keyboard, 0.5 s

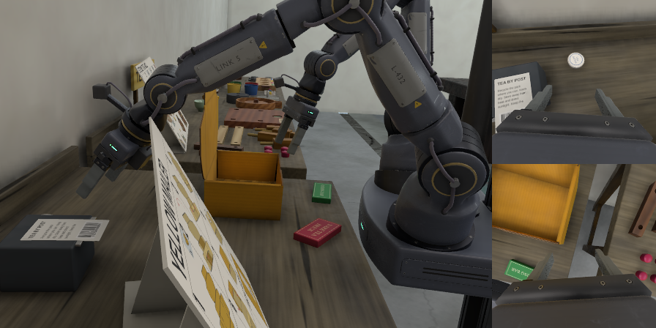R 120 297 1171, -34 94 -4, -29 -6 95, 81. L -254 283 776, -58 80 15, 24 0 97, 85. Base. Camera 394, 1 29 96, 100 -5 0

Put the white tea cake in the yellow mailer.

L> a81 f37 w19 i1 e3 j2
